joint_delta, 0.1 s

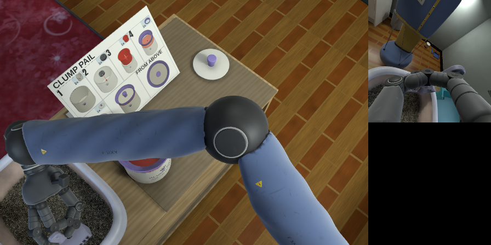R joints 123 4 -129 74 -43 99 64, 692 135 292, -81 25 -53, -14 79 59, 0, tips 0 -4 165, 15 -25 119, -15 31 178. Torso joints 531. Base. Camera 444 -28 1173, 30 -26 -92, -65 -76 0

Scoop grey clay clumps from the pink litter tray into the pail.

R474503501507500478496500t500507497i500500500m500483495 B500500500
